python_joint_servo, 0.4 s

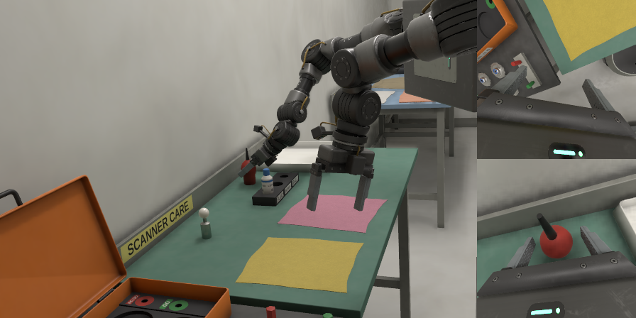R joints 69 61 -119 92 -6 -53 -49, 561 -556 54, 64 -42 -64, -55 -83 0, 89. L joints 104 45 -116 115 -65 -12 83, 526 310 211, 26 0 -97, -93 -26 -25, 110. Torso joints 865. Base. Camera 874 1342 625, -14 -95 -27, -98 18 -10
right.servo_j([1.196, 1.069, -2.070, 1.606, -0.104, -0.917, -0.863])
right.gripper.move(0.089)
left.servo_j([1.807, 0.783, -2.032, 2.003, -1.137, -0.213, 1.445])
left.gripper.move(0.110)
torso.move(0.865)
base.move(0.000, 0.000, 0.000)

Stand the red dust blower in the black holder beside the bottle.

right.servo_j([1.196, 1.069, -2.076, 1.601, -0.091, -0.907, -0.875])
right.gripper.move(0.049)
